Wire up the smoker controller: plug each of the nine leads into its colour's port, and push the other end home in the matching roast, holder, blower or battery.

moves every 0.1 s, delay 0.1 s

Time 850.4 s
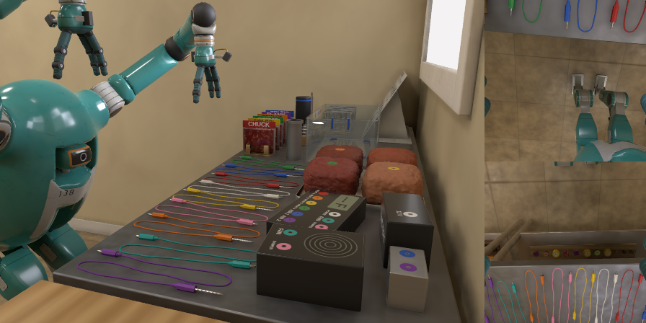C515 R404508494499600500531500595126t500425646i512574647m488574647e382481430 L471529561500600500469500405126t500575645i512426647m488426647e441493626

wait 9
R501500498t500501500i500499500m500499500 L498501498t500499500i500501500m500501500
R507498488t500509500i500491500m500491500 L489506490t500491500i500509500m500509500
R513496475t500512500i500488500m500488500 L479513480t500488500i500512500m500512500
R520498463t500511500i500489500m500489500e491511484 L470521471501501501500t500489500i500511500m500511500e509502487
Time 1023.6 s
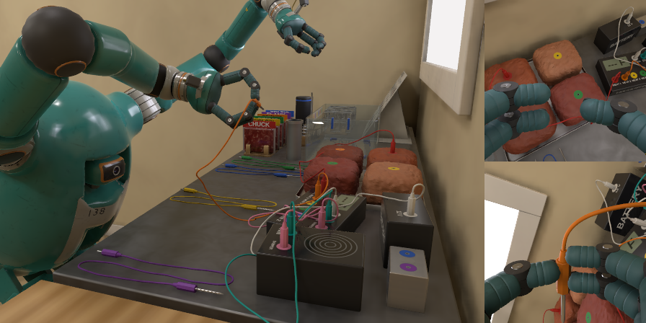C515 R509524450594520471471590467004t500488628i512508630m488509630e437494396 L546497518550566444425500434022t500520630i512481631m488480631e477502598

R517492513475487501500t500516490i500487492m500486492
R519494514475487500500
R521496515475487500500
R521498516475487500500t500517489i500485491m500484491
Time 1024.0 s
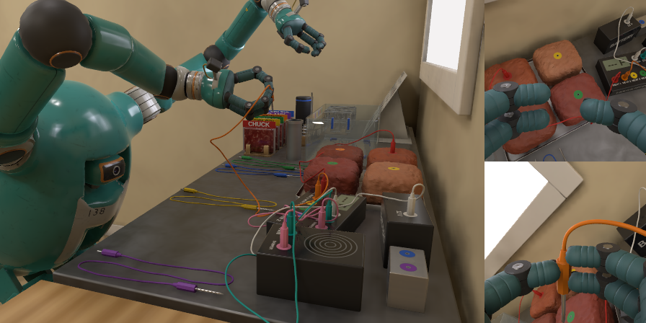C515 R518520457598510486483566427003t500488628i512508630m488509630e436491397 L546497518550566444425500434022t500520630i512481631m488480631e477502598

R522500517475487500500t500518487i500484490m500483490
R523503518475486499500t500519486i500483489m500482489
R524506519476486498500t500520486
R525510520477487498500
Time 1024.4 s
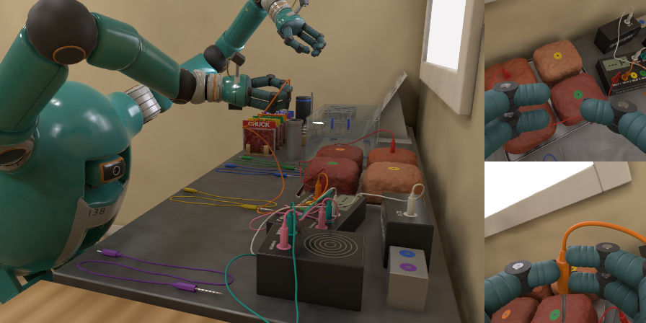C515 R528521465600507503501533406003t500488629i512508631m488509630e437490400 L546497518550566444425500434022t500520630i512481631m488480631e477502598

R525514521478488498500
R523517521480490497500
R518518519485493497500e513503519
R513517515490495498500
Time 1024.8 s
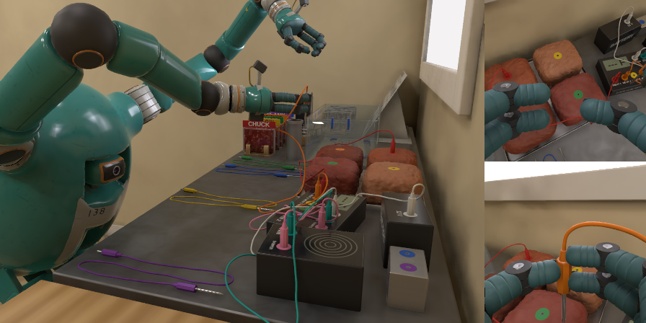C515 R537526474598506517516504401003t500488629i512508631m488509631e442492406 L546497518550566444425500434022t500520630i512481631m488480631e477502598

R507509509495497498500
hold
R499500500500500500500
hold
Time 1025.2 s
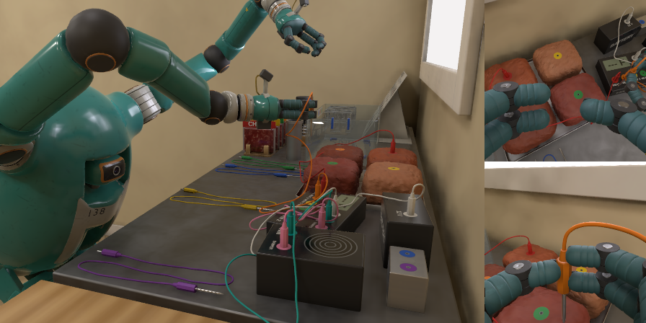C515 R541531478598506521521494402003t500488629i512508631m488509631e446493411 L546497518550566444425500434022t500520630i512481631m488480631e477503598

hold
hold
B500503500
B500509500
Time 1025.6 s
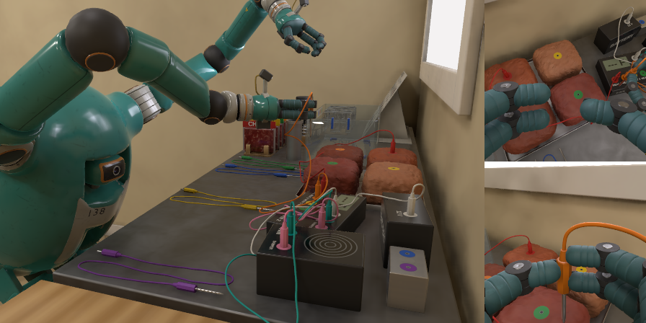C515 R541531478598506521521494402003t500488629i512508631m488509631e445493411 L546497518550566444425500434022t500520630i512481631m488480631e477503598

B499514500
B499519501
B499524501
B499528501
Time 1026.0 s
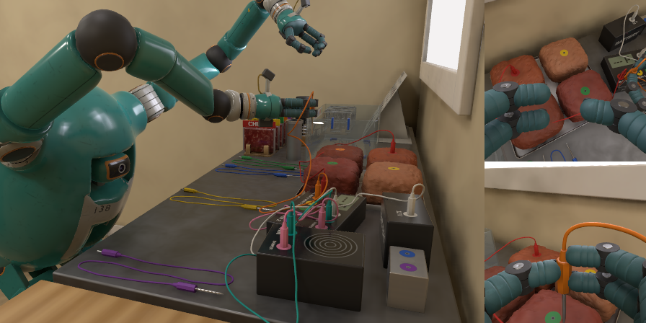C515 R543531485598506521521494402003t500488629i512508631m488509631e447493416 L548497525550566444425500434022t500520630i512481631m488480631e479503603

R501500501 B499531500
B499534500
B499535501
B499535501
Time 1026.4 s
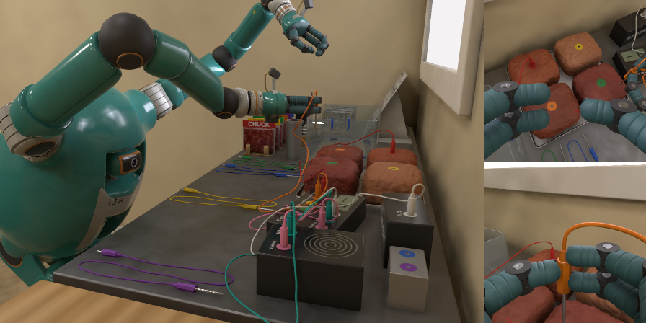C515 R547531498598506521521494403003t500488629i512508631m488509631e451493429 L552497539550566444425500434022t500520630i512481631m488480631e483503616

B499535501
B499534501
B499531501
B499528500
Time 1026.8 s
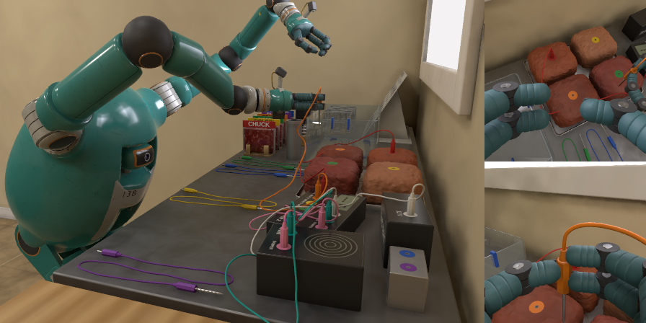C515 R552531514598506521522494403003t500488629i512508631m488509631e457493444 L557497554550566444425500433022t500520630i512481631m488480631e488503632

B499525500
B499520501
B500515501
B500510500
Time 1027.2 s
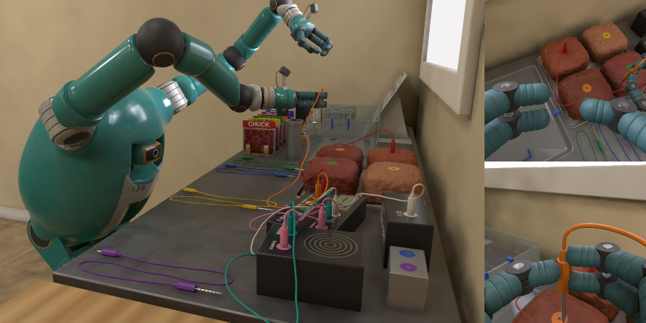C515 R555531523597506522522494403003t500488629i512508631m488509631e460493455 L560497563550566444425500433022t500520630i512481631m488480631e491503642

hold
hold
hold
hold
